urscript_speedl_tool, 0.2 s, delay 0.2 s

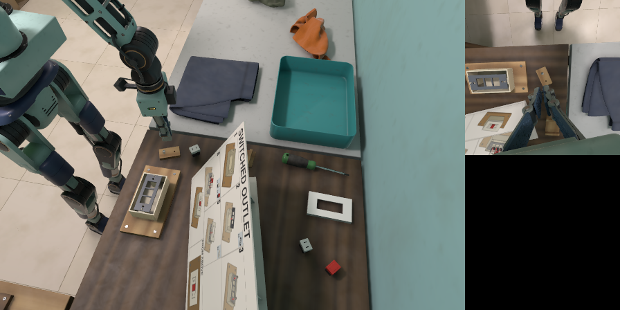R -193 681 529, 1 100 -1, -4 1 100, 7. Base. Camera 1601, -1 83 55, 100 1 0

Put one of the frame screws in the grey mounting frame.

speedl(in_tool([0.040, -0.057, -0.002, -0.01, 0.00, -1.37]), a=5)
rq_move(255)
set_base([0.000, 0.000, 0.00])
